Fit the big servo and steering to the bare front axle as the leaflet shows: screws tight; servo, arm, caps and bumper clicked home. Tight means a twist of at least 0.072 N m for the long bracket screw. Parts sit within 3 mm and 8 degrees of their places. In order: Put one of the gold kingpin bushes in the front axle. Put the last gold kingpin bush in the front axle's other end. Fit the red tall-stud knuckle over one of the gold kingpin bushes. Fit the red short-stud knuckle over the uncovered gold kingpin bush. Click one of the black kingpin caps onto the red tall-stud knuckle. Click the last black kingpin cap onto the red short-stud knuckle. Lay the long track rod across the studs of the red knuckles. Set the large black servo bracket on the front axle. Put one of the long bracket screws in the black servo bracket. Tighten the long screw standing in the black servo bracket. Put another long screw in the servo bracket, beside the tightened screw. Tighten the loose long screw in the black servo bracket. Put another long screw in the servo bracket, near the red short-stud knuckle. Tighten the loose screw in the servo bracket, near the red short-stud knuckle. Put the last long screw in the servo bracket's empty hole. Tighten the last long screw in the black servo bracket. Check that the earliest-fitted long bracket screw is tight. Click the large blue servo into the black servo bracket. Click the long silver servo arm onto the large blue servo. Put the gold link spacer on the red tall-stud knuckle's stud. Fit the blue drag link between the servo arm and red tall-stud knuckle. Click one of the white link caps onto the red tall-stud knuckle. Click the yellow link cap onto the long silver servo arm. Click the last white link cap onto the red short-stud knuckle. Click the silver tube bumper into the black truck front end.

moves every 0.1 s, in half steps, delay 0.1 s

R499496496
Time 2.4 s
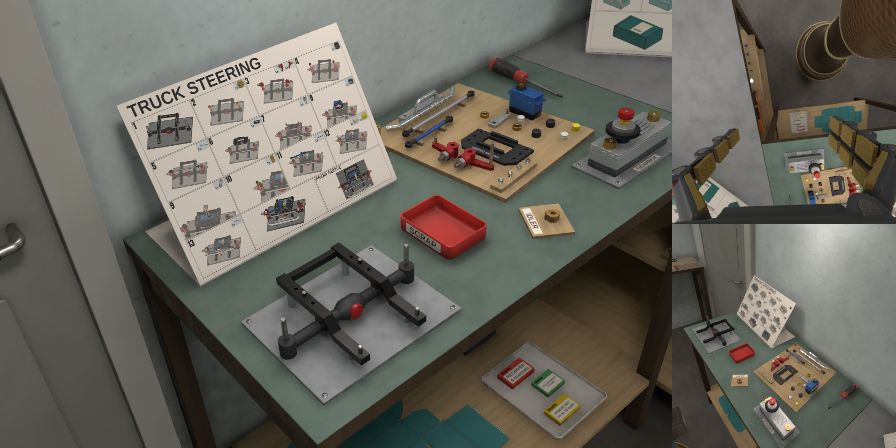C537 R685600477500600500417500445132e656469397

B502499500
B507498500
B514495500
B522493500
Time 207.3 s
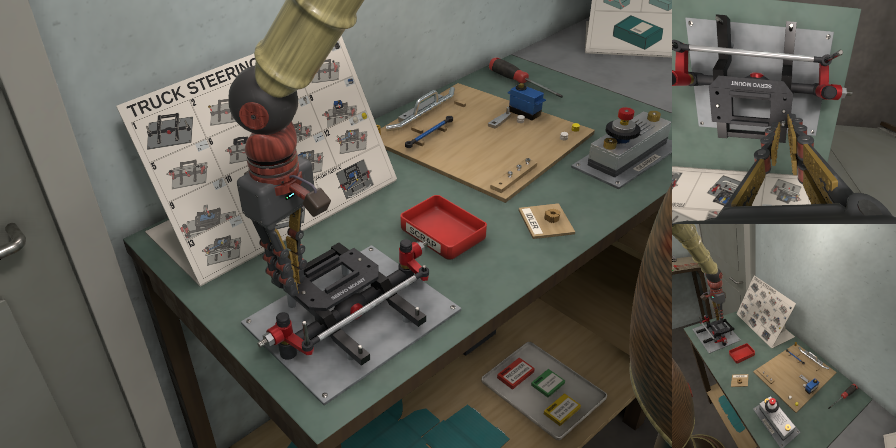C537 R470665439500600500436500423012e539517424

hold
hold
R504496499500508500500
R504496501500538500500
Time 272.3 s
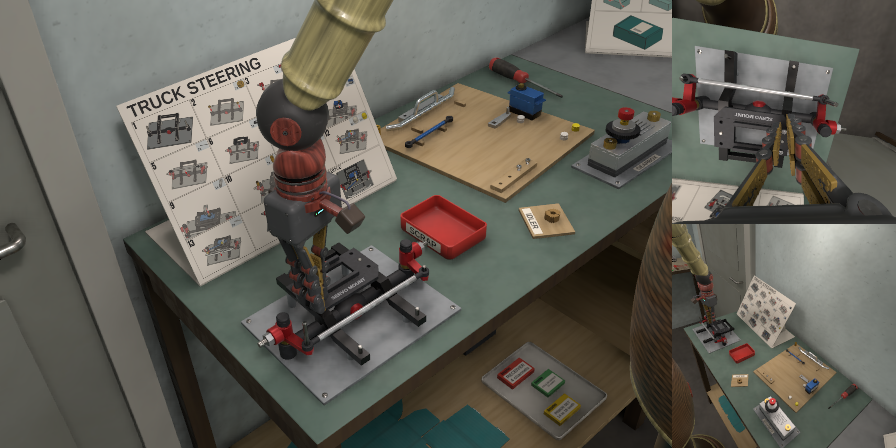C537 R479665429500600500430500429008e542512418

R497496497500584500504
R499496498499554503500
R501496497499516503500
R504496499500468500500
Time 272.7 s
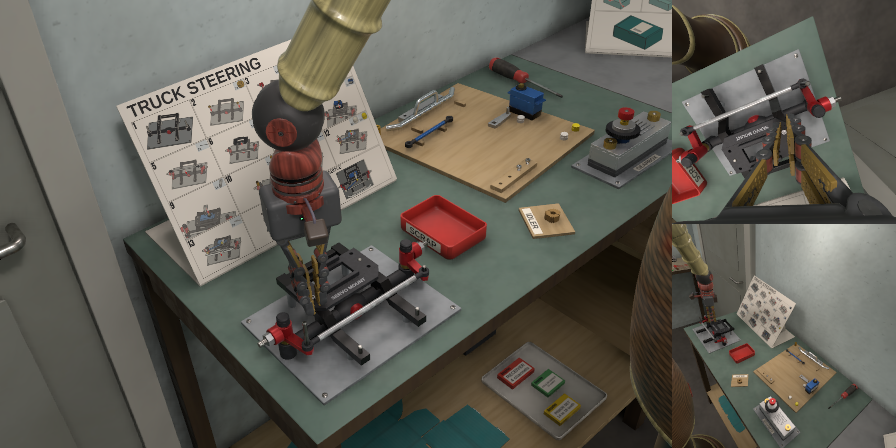C537 R478665428500600500405500469008e542513418

R506496500500428500500
R507496502500410500500
R509496503498416501500
R507496502498446501500
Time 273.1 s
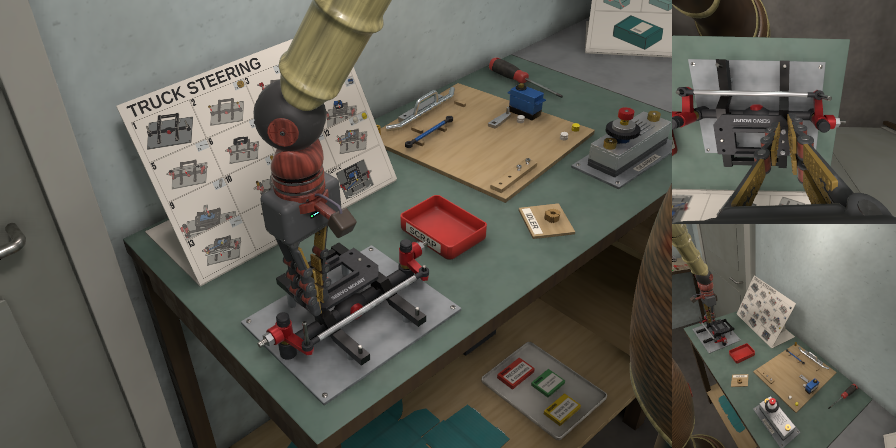C537 R478665428500600500431500427012e542512418

hold
hold
hold
R502496499502500499495
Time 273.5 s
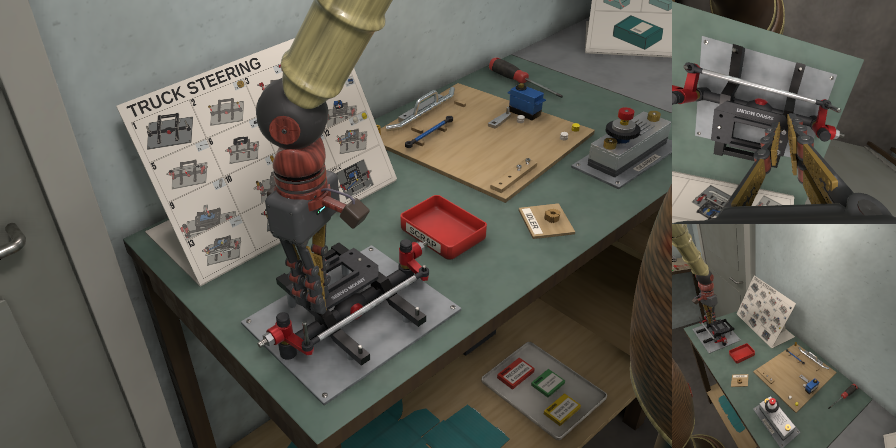C537 R479665429500600499444500417012e542512419

hold
R504496499501502502500
R504496499501508502500
R502496499500538500500
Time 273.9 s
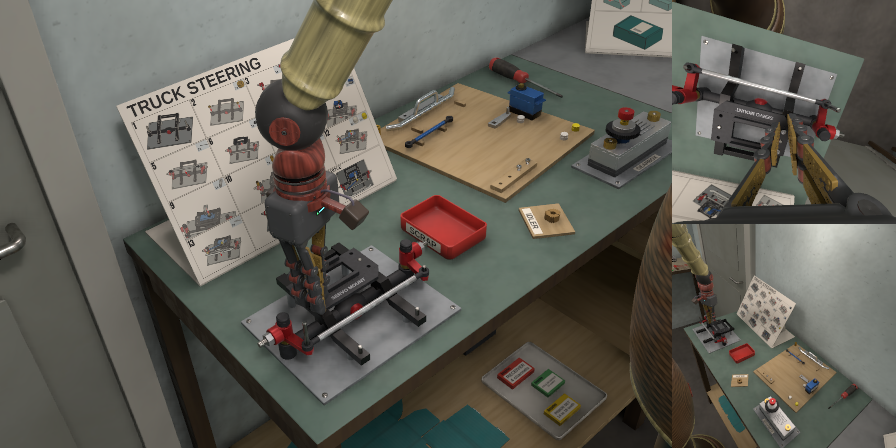C537 R479665429500600500442500419010e542512418

R499496498500568500500
R497496497500586500500
R497496497500584500504
R499496498501554502500
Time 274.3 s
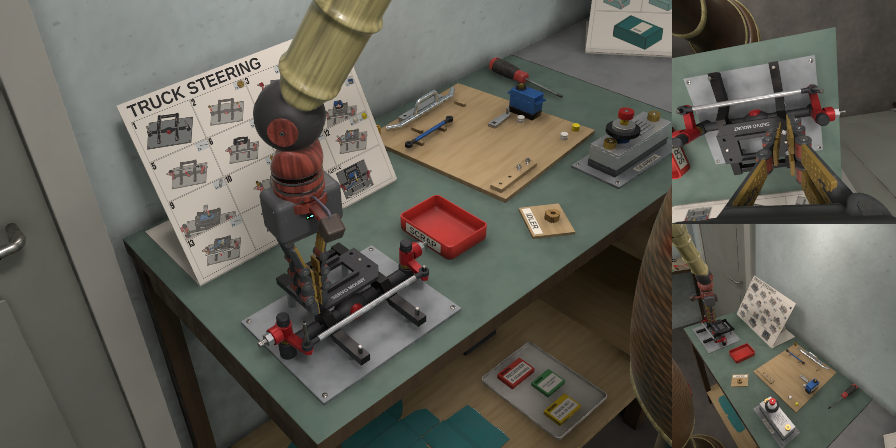C537 R478665428501600500411501455008e542513418

R502494499501516502500
R504494501499468503500
R507494502498428501500
R509496501500410500500
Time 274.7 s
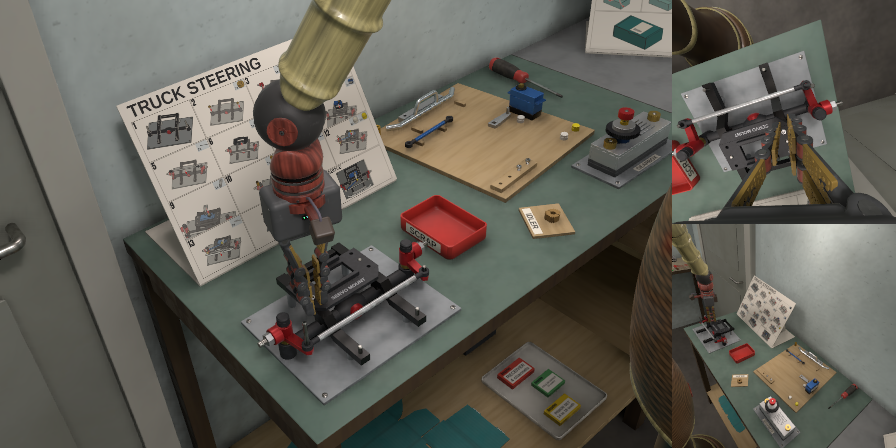C537 R478665428500600500415500447012e542512418

R507498502500414500495
R504496501500446500500
R504496501
hold
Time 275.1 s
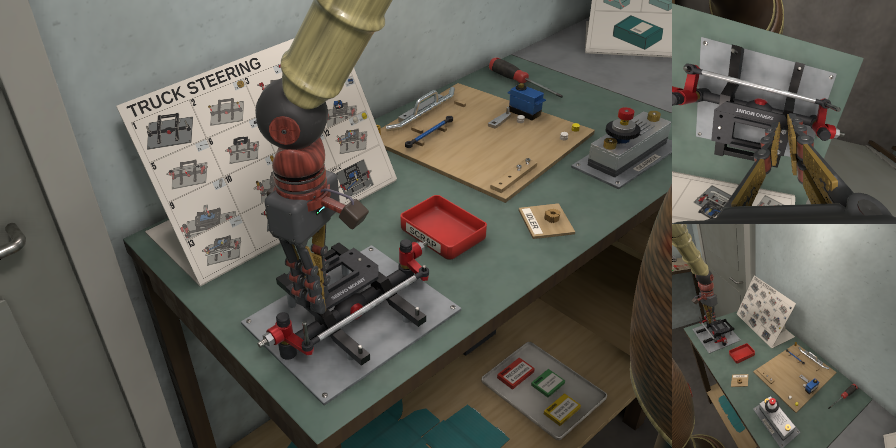C537 R479665429500600500444500417010e542512418

R504496499500508500500
R501496497500538500500
R501496496500570500500
R499496496501586502500
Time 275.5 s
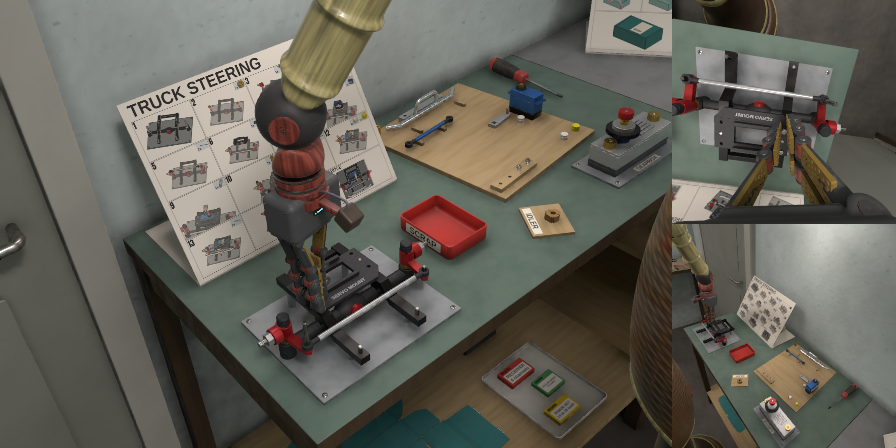C537 R479665429500600500430500429008e542512418

R499496496501584502505
R499496498500554500500
R502496499500516500500
R504496501500466500500
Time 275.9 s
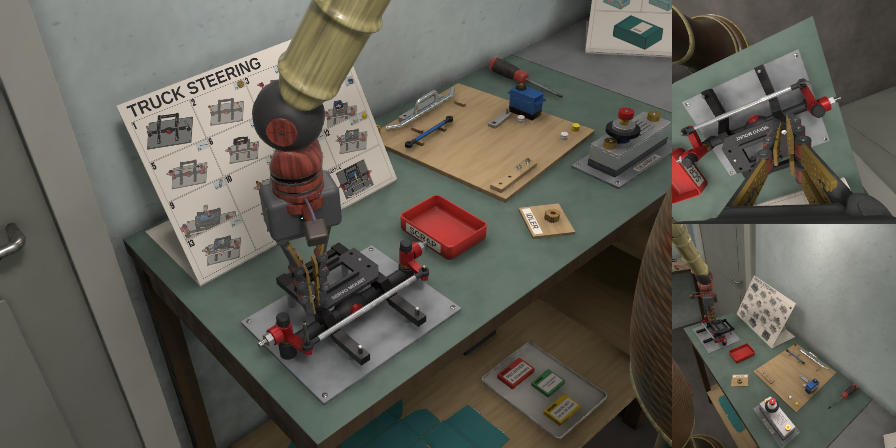C537 R478665428500600500405501469008e542513418

R506496500498428501500
R507498502498412501500
R508496504500416500495
R507496502500446500500
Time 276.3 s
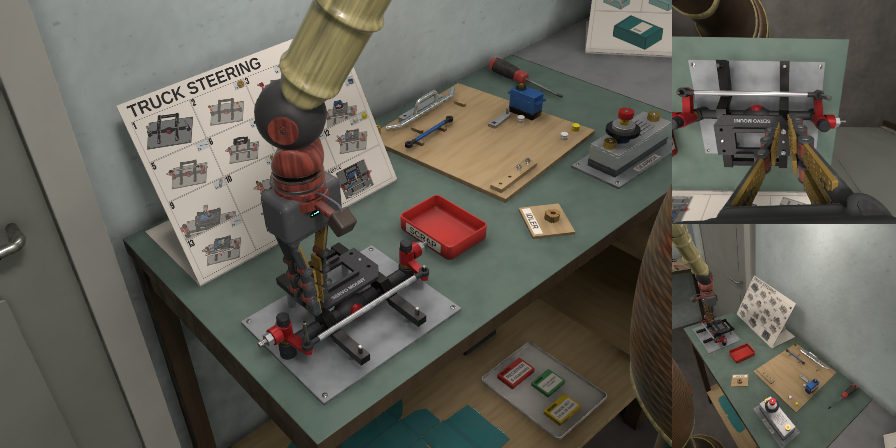C537 R479665429500600500431500428013e542512418

hold
hold
R502496499501508502500
R499496498501536502500
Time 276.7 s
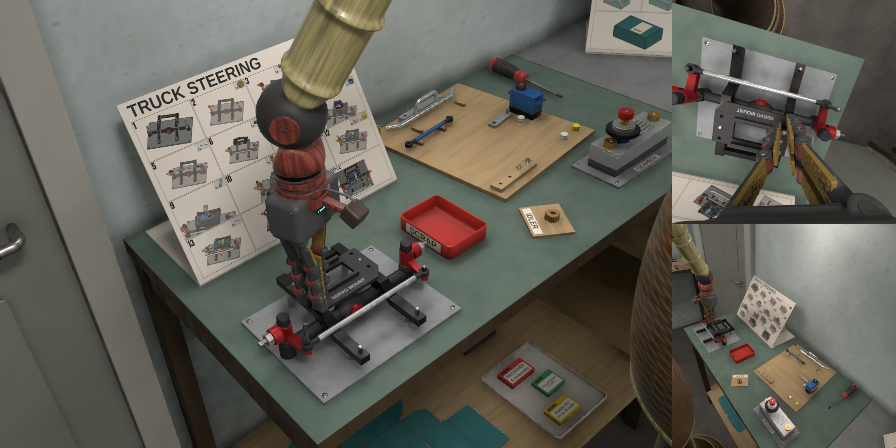C537 R479665429500600500443500418008e542512418

R499496496500568500500
R497496497500586500497
R497496497500584500504
R499496498501554502500
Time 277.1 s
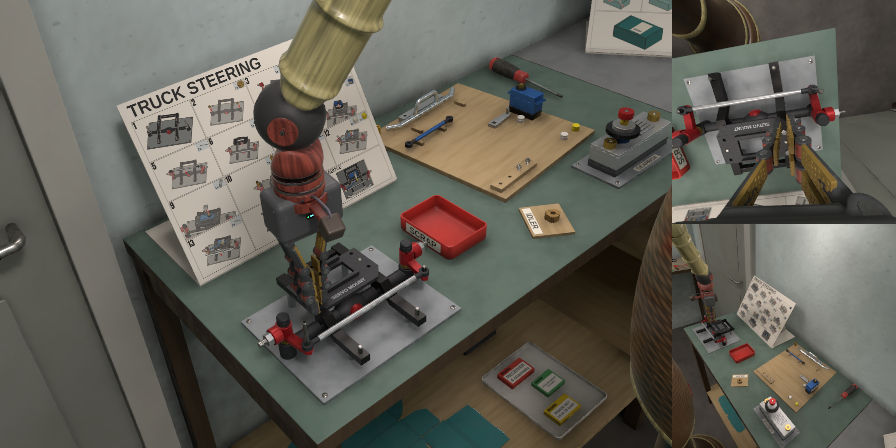C537 R478665428501600500408500461008e542513418

R502496499501516502500
R504496501500468500500
R507498502500430500500
R507496502500410500500
